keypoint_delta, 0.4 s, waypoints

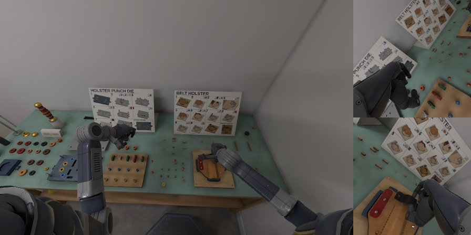R 206 700 332, 4 100 0, 4 0 100, 11, tips 17 29 106, 18 64 108, 6 45 65, -10 42 58, -22 41 53. L -248 594 368, 0 100 0, -46 0 -89, 21, tips 17 -22 107, 17 -71 108, 7 -44 75, -10 -40 66, -21 -39 59. Base. Head 3 48. Camera 768, 0 74 67, 100 0 0

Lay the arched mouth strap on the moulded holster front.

R499513500500501511499501489t500501499i501495497m500500500r500500500l500500500 L500500500503500504499500496m500500500r500500500l501500500 B500500500 E501500
